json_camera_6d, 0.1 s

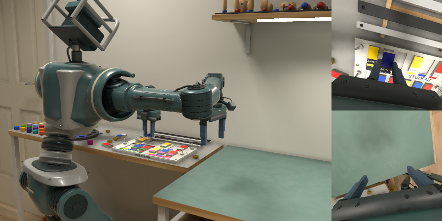R 174 102 1303, 0 98 19, -63 15 -76, 110. L -84 116 1745, -1 98 19, 86 11 -50, 29. Base. Camera 514, 1 -98 -19
{"right": {"position": [0.174, 0.102, 1.303], "rotation": [0.774, 0.122, -0.622, -0.633, 0.150, -0.759], "gripper": 0.110}, "left": {"position": [-0.084, 0.116, 1.745], "rotation": [0.508, -0.157, 0.847, 0.861, 0.107, -0.497], "gripper": 0.029}, "base": [0.000, 0.000, 0.000]}

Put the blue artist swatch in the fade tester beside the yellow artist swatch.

{"right": {"position": [0.173, 0.102, 1.303], "rotation": [0.774, 0.123, -0.622, -0.634, 0.150, -0.759], "gripper": 0.110}, "left": {"position": [-0.084, 0.127, 1.748], "rotation": [0.510, -0.159, 0.845, 0.860, 0.103, -0.500], "gripper": 0.020}, "base": [0.000, 0.000, 0.000]}
